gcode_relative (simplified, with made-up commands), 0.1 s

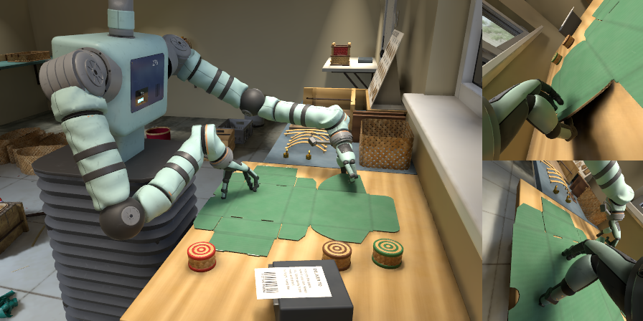R 334 22 813, 2 2 -100, 71 70 2, 81, tips 12 -7 104, 18 86 105, 3 87 105. L 635 120 823, 20 -14 -97, -33 92 -20, 16, tips 13 -18 91, 14 -55 92, 5 -37 63. Base. Camera 596 -935 1279, -24 90 -35, 97 25 -2

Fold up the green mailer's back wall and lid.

T1 G91 G1 X0.0 Y0.0 Z0.0 A0.0 B0.0 C0.0 S79.7
T2 G91 G1 X-0.7 Y-2.2 Z1.7 A0.0 B0.0 C0.0 S15.0
T2 M100 (index) 0.1 1.5 0.1
